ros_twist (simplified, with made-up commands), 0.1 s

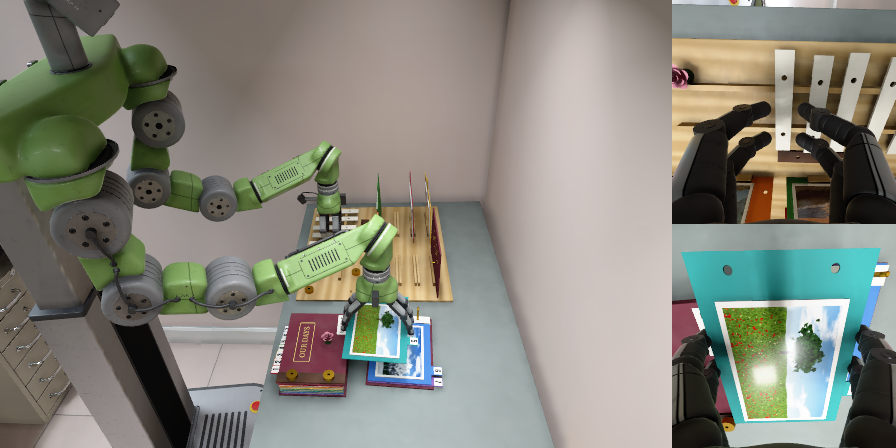R 543 -77 70, 0 0 -100, 98 -19 0, 126, tips 18 -76 145, 18 76 145, -18 76 145, -18 -77 144. L 453 307 63, 0 0 -100, 14 99 0, 26, tips 18 21 147, 18 -21 146, -18 -21 147, -18 21 146. Base. Camera 465 -847 904, 0 82 -57, 100 -5 -7

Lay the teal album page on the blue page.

right_twist: {linear: {x: 0.059, y: -0.023, z: 0.000}, angular: {x: 0.00, y: 0.00, z: 0.00}}
right_gripper: {position: 0.121}
right_thumb: {thumb_x: 0.000, thumb_y: 0.000, thumb_z: 0.000}
right_index: {index_x: 0.000, index_y: 0.000, index_z: 0.000}
right_middle: {middle_x: 0.000, middle_y: 0.000, middle_z: 0.000}
right_ring: {ring_x: 0.000, ring_y: 0.000, ring_z: 0.000}
left_twist: {linear: {x: 0.000, y: 0.000, z: 0.000}, angular: {x: 0.00, y: 0.00, z: 0.00}}
left_gripper: {position: 0.027}
left_thumb: {thumb_x: 0.000, thumb_y: 0.000, thumb_z: 0.000}
left_index: {index_x: 0.000, index_y: 0.000, index_z: 0.000}
left_middle: {middle_x: 0.000, middle_y: 0.000, middle_z: 0.000}
left_ring: {ring_x: 0.000, ring_y: 0.000, ring_z: 0.000}
cmd_vel: {linear: {x: 0.000, y: 0.000}, angular: {z: 0.00}}
